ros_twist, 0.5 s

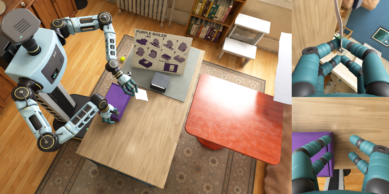R 472 -169 939, 24 -4 -97, -17 -98 0, 31, tips 18 -24 131, 19 24 131, -19 24 131, -19 -24 131. L 576 3 1002, 76 -48 -43, 56 16 81, 0, tips 19 5 129, 19 -5 130, -19 -4 130, -19 5 130. Base. Camera 702 -524 2094, -4 43 -90, 98 20 5

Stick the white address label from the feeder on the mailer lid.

right_twist: {linear: {x: 0.000, y: 0.000, z: 0.000}, angular: {x: 0.00, y: 0.00, z: 0.00}}
right_gripper: {position: 0.032}
right_thumb: {thumb_x: 0.000, thumb_y: 0.000, thumb_z: 0.000}
right_index: {index_x: 0.000, index_y: 0.000, index_z: 0.000}
right_middle: {middle_x: 0.000, middle_y: 0.000, middle_z: 0.000}
right_ring: {ring_x: 0.000, ring_y: 0.000, ring_z: 0.000}
left_twist: {linear: {x: -0.046, y: -0.011, z: 0.000}, angular: {x: -0.10, y: -0.19, z: -0.15}}
left_gripper: {position: 0.000}
left_thumb: {thumb_x: 0.000, thumb_y: 0.000, thumb_z: 0.000}
left_index: {index_x: 0.000, index_y: 0.000, index_z: 0.000}
left_middle: {middle_x: 0.000, middle_y: 0.000, middle_z: 0.000}
left_ring: {ring_x: 0.000, ring_y: 0.000, ring_z: 0.000}
cmd_vel: {linear: {x: 0.000, y: 0.000}, angular: {z: 0.000}}
